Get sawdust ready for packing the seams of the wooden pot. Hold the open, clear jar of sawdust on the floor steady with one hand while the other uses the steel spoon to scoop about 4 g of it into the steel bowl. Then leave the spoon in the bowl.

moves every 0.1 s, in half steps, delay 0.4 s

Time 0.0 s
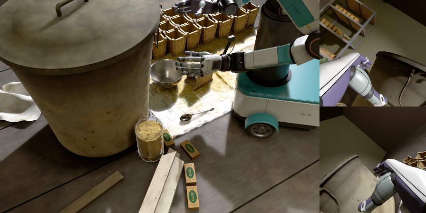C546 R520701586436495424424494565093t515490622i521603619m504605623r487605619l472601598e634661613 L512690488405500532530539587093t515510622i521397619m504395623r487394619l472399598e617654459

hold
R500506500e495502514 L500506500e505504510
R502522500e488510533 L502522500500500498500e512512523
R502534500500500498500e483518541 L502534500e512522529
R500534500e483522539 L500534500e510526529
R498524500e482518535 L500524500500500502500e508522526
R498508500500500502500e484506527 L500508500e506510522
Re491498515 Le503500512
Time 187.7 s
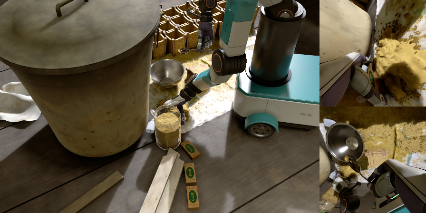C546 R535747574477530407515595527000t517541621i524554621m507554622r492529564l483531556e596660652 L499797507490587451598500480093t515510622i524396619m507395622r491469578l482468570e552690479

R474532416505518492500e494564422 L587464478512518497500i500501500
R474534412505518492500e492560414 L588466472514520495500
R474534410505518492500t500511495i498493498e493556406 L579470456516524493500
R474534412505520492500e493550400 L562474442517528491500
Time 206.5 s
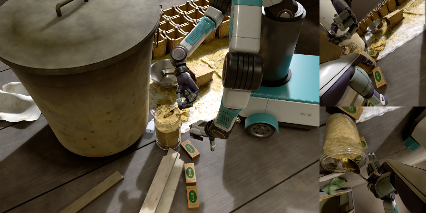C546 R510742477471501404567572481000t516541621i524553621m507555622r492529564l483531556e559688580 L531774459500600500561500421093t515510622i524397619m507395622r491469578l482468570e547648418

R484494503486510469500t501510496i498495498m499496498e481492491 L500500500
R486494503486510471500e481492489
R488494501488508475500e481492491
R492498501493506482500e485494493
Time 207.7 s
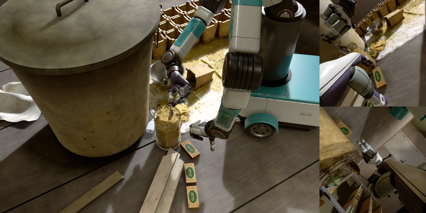C546 R502739479457498410587525458000t515541621i523553621m506555622r492529564l483531556e548685579 L531774460500600500561500421093t515510622i524397619m507395622r491469578l482468570e547648418

R524488528514482529500
R527500540516482527500
R528508550518482525500
R528510554520484525500 L500498500
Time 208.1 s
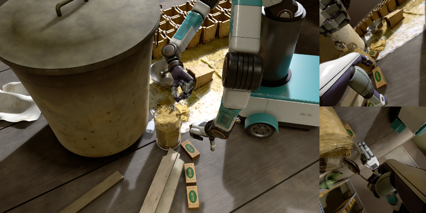C546 R507733480469496405584545471000t515541621i523553621m506555622r492529564l483531556e545684589 L531774460500600500561500421093t515510622i524397619m507395622r491469578l482468570e547648418

R530514554520484525500
R530520556522490525500
R530528556526498524500e494480553
R527538548525508520500e511492541 L500500500
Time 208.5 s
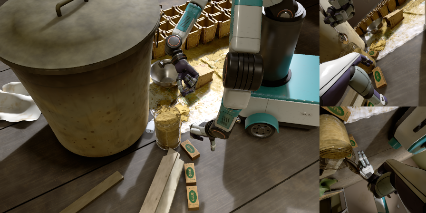C546 R513733488483503402576564489000t515541621i523553621m506555622r492529564l483531556e542682601 L532774459500600500561500421093t515510622i524397619m507395622r491469578l482468570e548648418

R525542538521516519500e556518524
R522544531519520515500e616546500
R518542527519522513500e645552478
R518546529521524513500e648542463
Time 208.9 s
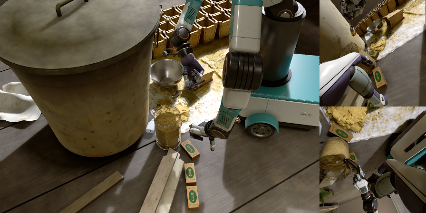C546 R520738501488518402562578506000t515541621i523553621m506555622r492529564l483531556e541678613 L531774460500600500561500421093t515510622i524397619m507395622r491469578l482468570e548648418

R518550531521526515500e641530454
R520552531521528515500e632516444
R520554533523528514500e622506437
R519562535525524512500e605498426
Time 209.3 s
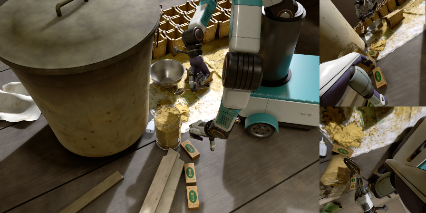C546 R524748508472530409554583510000t515541621i523553621m506555622r492529564l483531556e562685614 L531774460500600500561500421093t515510622i524397619m507395622r491469578l482468570e547648418

R519574537527520508500e586494416
R515582537526514502500e554494414
R511590535526504496500e514500423
R506588528522498492500e480504445
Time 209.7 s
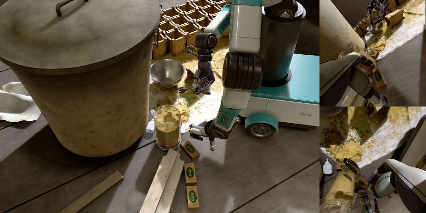C546 R527759515452539422548587514000t515541621i523553621m506555622r492529564l483531556e590689603 L531774459500600500561500421093t515510622i524397619m507395622r491469578l482468570e547648418

R503580516516496493500
R500566506510496495500
R500556500
R500536494500492498500
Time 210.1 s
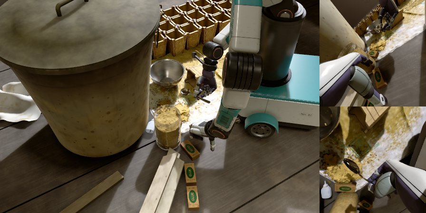C546 R530778524444551435547584526000t515541621i523553621m506555622r492529564l483531556e601688587 L531774460500600500561500421093t515510622i524397619m507395622r491469578l482468570e547648418

R499514488500480498500
R497502484500470500500
R499498482500466500500
R499498482496466502500e467504516
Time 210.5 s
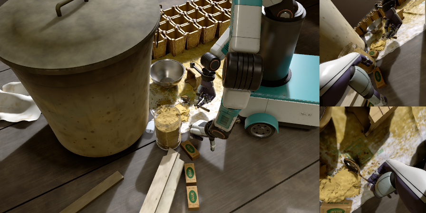C546 R530794526447558438549580533000t515541621i523553621m506555622r492529564l483531556e592690580 L531774459500600500561500421093t515510622i524397619m507395622r491469578l482468570e547648418

R497496482490470503500t500510496i500496498e464504523
R497496486480476505500e466502529
R497496488473484508500e472500530
R497492492471490512500
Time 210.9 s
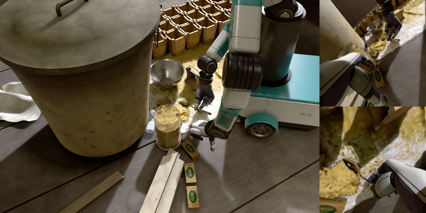C546 R530796523461558429542580542000t515541621i523553621m506555622r492529564l483531556e585690581 L531774459500600500561500421093t515510622i524397619m507395622r491469578l482468570e547648418

R500486494473496518500
R502480496478500526500
R504478498480504530500
R508462501484502527500 L500498500
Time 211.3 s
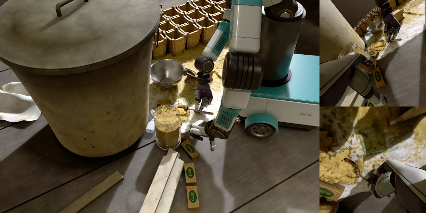C546 R530794519473546415531587538000t515541621i524553621m506555622r492529564l483531556e578691586 L531774459500600500561500421093t515510622i524397619m507395622r491469578l482468570e547648418

R515442511490496523500
R519426515491494519500
R517424517493492515500
R513436513495492512500
